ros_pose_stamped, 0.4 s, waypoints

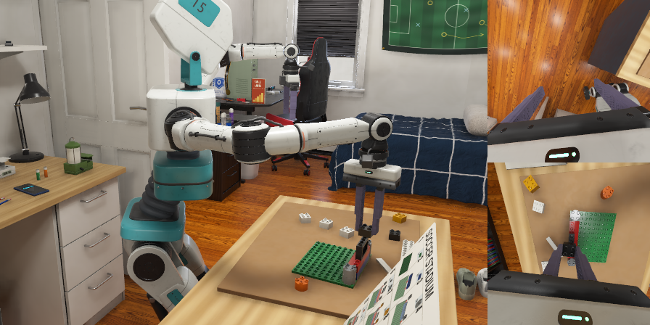R 510 -475 134, 0 0 -100, -78 63 -1, 30. L 478 402 267, 0 0 -100, 0 -100 0, 128. Base. Camera 87 -1510 610, 10 96 -28, 99 -10 1
right_pose: {position: {x: 0.5097, y: -0.4745, z: 0.1339}, orientation: {x: -0.433, y: 0.901, z: -0.002, w: 0.002}}
right_gripper: {position: 0.0303}
left_pose: {position: {x: 0.4776, y: 0.4016, z: 0.2673}, orientation: {x: 1.000, y: 0.001, z: 0.000, w: 0.001}}
left_gripper: {position: 0.1280}
base: {forward: 0.0000, left: 0.0000, turn_left: 0.000}

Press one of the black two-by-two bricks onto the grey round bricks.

right_pose: {position: {x: 0.4577, y: -0.5298, z: 0.1280}, orientation: {x: -0.467, y: 0.884, z: -0.002, w: 0.001}}
right_gripper: {position: 0.0002}
left_pose: {position: {x: 0.4777, y: 0.4016, z: 0.2673}, orientation: {x: 1.000, y: 0.000, z: 0.000, w: 0.000}}
